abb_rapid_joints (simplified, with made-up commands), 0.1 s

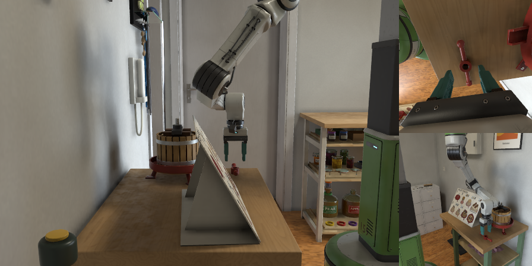R joints -35 47 132 112 -34 -78 -10, 455 -182 66, 0 -1 -100, 100 -1 0, 59. Torso joints 596. Base. Camera 573 1255 410, 2 -99 -17, -100 -1 -1
MoveAbsJ [-34.9,47.0,131.9,112.0,-33.7,-78.3,-9.5], v10, fine, tool0;
g_MoveTo 58.9;
Set_torso [595.9];
Set_base [0.0,0.0,0.0];

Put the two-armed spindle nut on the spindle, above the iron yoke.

MoveAbsJ [-34.8,45.9,132.9,108.6,-32.8,-75.8,-8.8], v150, fine, tool0;
Set_base [-0.1,0.1,0.0];
